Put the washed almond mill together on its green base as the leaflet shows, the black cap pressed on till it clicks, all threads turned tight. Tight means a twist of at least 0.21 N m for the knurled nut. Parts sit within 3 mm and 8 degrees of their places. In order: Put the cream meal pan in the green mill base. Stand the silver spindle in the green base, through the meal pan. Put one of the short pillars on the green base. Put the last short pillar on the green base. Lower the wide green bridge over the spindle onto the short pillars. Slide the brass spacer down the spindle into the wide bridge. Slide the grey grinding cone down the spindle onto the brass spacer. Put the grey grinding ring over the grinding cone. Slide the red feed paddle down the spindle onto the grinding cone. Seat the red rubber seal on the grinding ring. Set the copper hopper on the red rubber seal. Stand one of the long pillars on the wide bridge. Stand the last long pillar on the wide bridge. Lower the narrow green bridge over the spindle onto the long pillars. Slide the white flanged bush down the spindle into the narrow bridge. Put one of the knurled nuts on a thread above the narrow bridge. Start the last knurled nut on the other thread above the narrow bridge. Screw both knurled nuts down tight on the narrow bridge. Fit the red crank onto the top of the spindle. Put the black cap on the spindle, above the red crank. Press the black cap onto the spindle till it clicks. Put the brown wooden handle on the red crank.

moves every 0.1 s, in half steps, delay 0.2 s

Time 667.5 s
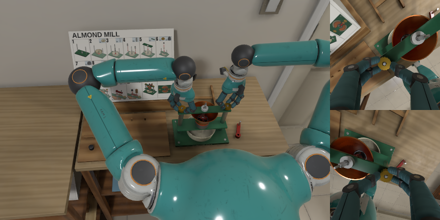C550 R565679405500600500589499546017t500483645i512514646m488520646e636609388 L520679399507599515580504440018t500518645i512481647m488485646e443629382

hold
R504500499500516500500 L504498502500520500500
R504500499500544500500 L501498501500558500500
R504500499500548500500e497488491 L503500503499564499500
R504500496499528499500 L504498502500536500500i500529487m500516493
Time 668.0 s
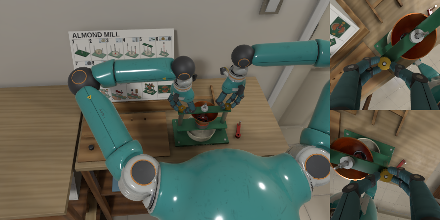C550 R565679405500600500591500542017t500482645i512514646m488519646e636609388 L520679399508599515576504435017t500518644i512481647m488485645e442630381

Ri500488495m500471487 L507498502m500514494
hold
hold
L506498503501532499500e494502497
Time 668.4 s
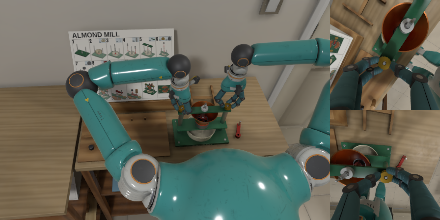C550 R565679406501600501598499521015t500483644i512511645m488520646e636608387 L520680399511599512555504416017t500518644i512480647m488488644e440633381

L504498502500556500500
L504498502500542500500
Li500531486m500512495
hold
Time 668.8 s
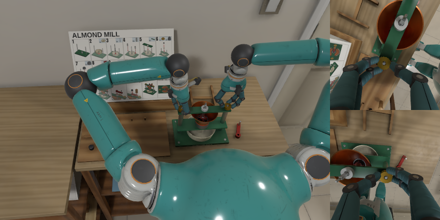C550 R565679406501600501598499520015t500483644i512511645m488520646e636608387 L520680399513599509537504407016t500517644i512480647m488489644e439633380

Lm500509496
L508498500501506499500
L507498502499540499500
L508498503499568499500
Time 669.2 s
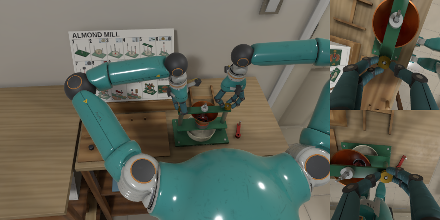C550 R565679406501600501598499520015t500483644i512511645m488520646e636608387 L519680399514599508530504405015t500517644i512480647m488490644e439634380

Ri500490496m500471486 L510498502501552499500i500532485m500507497
R506500492499498501500
Lm500503499
hold
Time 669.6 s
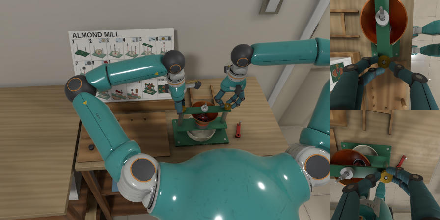C550 R565679406501600500598499520015t500483644i512511645m488520646e636608387 L519680399516599503498504400013t500516644i512479647m488493643e438637381

Lt500481491i500526489m500502499
Lt500493498i500509498m500501500
Lt500501500i500499500m500499500
Lt500502500i500498500m500498500
Lt500503500i500497500m500496500
Lt500504500i500497500m500494501
Lt500512500i500492499m500479502
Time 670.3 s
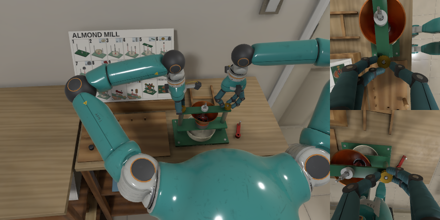C550 R565679406500600500598500520015t500483644i512511645m488520646e636608387 L519680399516599503497504400016t500518644i512477648m488493643e439637381

Lt500510501i500495499m500473503
Li500497499m500470504
Lm500480502
L501498499499500501500m500497501
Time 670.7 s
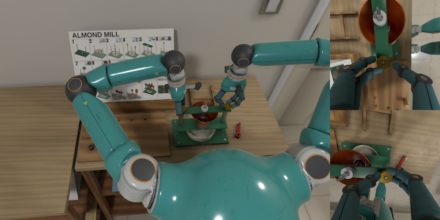C550 R565679406500600501598500520015t500483644i512511645m488520646e636608387 L519680399517599503496504400034t500527644i512471647m488481644e439637381

L500494497498500504500m500505500
L501490499498500507500
L501486499498500510500t500501500m500505500
Ri500492497m500471486 L501482499498500513500
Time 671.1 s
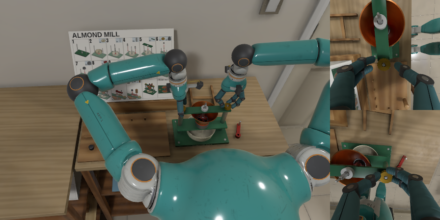C550 R565679406500600501598500520015t500483644i512510645m488520646e636608387 L520679399516599503496503400044t500529645i512471647m488466646e440637382

L503480497498500513500
L503480497498500513500e522474506
L501484499498500513500
L503488500498500510500
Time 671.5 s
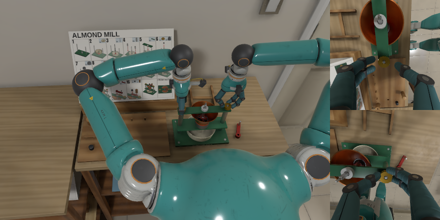C550 R565679406500600501598500520015t500483644i512511646m488520646e636608387 L520676399508600501496501400042t500530645i512471647m488471646e445634384

hold
L501498499
L500498497
hold
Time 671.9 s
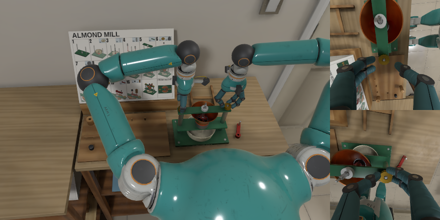C550 R565679406500600501598500520015t500483644i512511646m488520646e636608387 L520673399501600500495500400042t500530645i512471647m488471646e448630385

hold
hold
hold
L503498497
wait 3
L503512500
L503524503501500499500
L503528503
